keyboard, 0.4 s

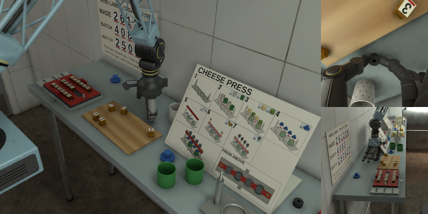R -34 711 1009, -1 100 1, -18 -2 98, 20, tips 0 -23 175, 30 120 161, 0 20 177, -30 115 165. Camera 735, 0 56 83, 100 -1 0

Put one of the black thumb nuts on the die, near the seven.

> a12 r30 w5 e4 x16 thumb 0 4 -1 index 0 -10 7 middle 0 -4 -3 ring 0 -6 5
